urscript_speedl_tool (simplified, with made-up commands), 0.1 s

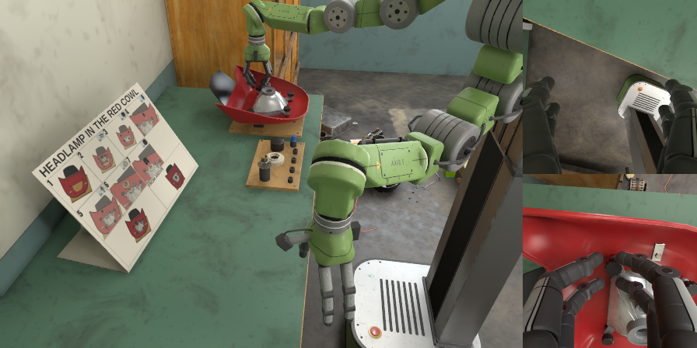R -26 656 1408, 0 100 0, 100 0 -8, 14, tips 18 -15 146, 18 15 146, -18 15 146, -18 -15 147. L 103 605 463, 0 100 0, -20 0 98, 126, tips 18 74 147, 18 -74 147, -18 -74 147, -18 74 147. Base. Camera 730, -1 61 79, 100 2 0

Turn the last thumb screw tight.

right: speedl(in_tool([-0.009, 0.005, 0.015, 0.05, 0.01, -2.18]), a=5)
right: rq_move(227)
right: set_thumb([0.000, 0.000, 0.000])
right: set_index([0.000, 0.000, 0.000])
right: set_middle([0.000, 0.000, 0.000])
right: set_ring([0.000, 0.000, 0.000])
left: speedl(in_tool([0.000, 0.000, 0.000, 0.00, 0.00, 0.00]), a=5)
left: rq_move(0)
left: set_thumb([0.000, 0.000, 0.000])
left: set_index([0.000, 0.000, 0.000])
left: set_middle([0.000, 0.000, 0.000])
left: set_ring([0.000, 0.000, 0.000])
set_base([0.000, 0.000, 0.00])
